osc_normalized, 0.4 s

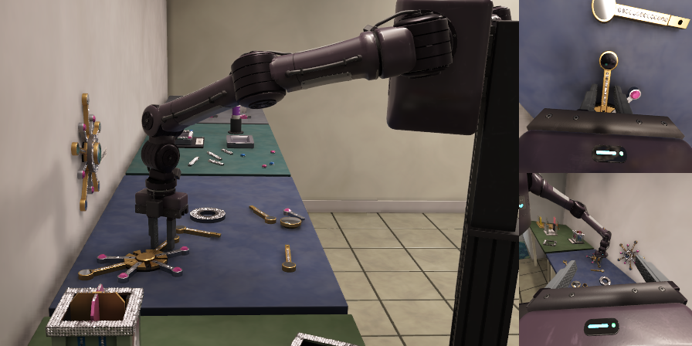R 330 -345 398, 40 91 -7, 85 -35 39, 110. L 606 198 16, -1 0 -100, -100 2 1, 30. Base. Camera 36 1344 539, 28 -92 -27, -96 -29 3

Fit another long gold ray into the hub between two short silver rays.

[0.002, -0.001, -0.001, 0.000, 0.000, 0.000, -1.00, -0.155, -0.024, 0.278, -0.065, 0.007, 0.042, 0.44, 0.000, 0.000, 0.000]
